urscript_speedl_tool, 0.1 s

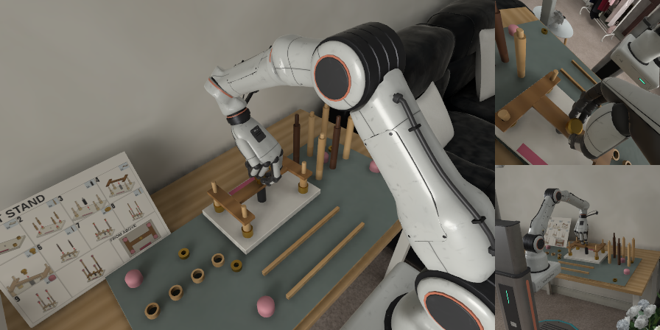R -18 621 692, -16 97 15, 75 23 -62, 28, tips 14 42 176, 35 89 178, 8 92 178, -14 61 80, -31 60 72. Base. Camera 781, -6 65 76, 100 9 0

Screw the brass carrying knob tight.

speedl(in_tool([-0.002, 0.004, 0.000, 0.06, 0.22, 0.85]), a=5)
rq_move(232)
set_thumb([0.000, 0.000, 0.000])
set_index([0.000, 0.000, 0.000])
set_middle([0.000, 0.000, 0.000])
set_ring([0.000, 0.000, 0.000])
set_little([0.000, 0.000, 0.000])
set_base([0.000, 0.000, 0.00])
